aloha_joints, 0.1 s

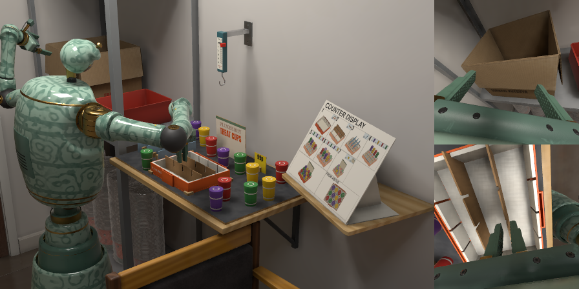R joints 92 65 -83 125 -129 113 -70, 402 -275 94, 1 0 -100, -100 -6 -1, 15. L joints 144 119 -52 115 131 -132 19, 184 631 423, 82 41 -40, 16 -83 -53, 110. Torso joints 305. Base. Camera -747 -2234 1033, 52 77 -36, 83 -56 -1
[2.505, 2.082, -0.910, 2.016, 2.283, -2.297, 0.340, 1.00, 1.608, 1.127, -1.447, 2.182, -2.246, 1.969, -1.228, 0.13, 0.305, 0.000, 0.000, 0.000]

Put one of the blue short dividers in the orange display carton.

[2.505, 2.082, -0.911, 2.015, 2.283, -2.297, 0.339, 1.00, 1.698, 1.052, -1.422, 2.171, -2.214, 2.081, -1.220, 0.13, 0.305, 0.000, 0.000, 0.000]
